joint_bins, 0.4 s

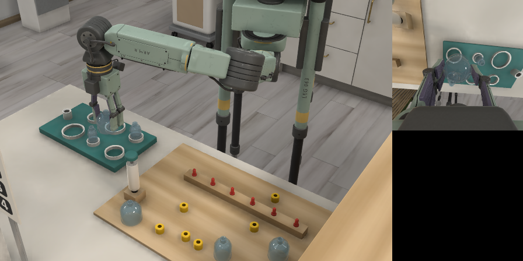R joints -6 114 81 92 66 98 106, 591 -352 140, 0 1 -100, -26 -97 -1, 56. Torso joints 618. Camera 1576 190 883, -78 -23 -58, -28 96 0

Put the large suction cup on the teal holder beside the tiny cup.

183 130 142 86 131 132 117 99 128
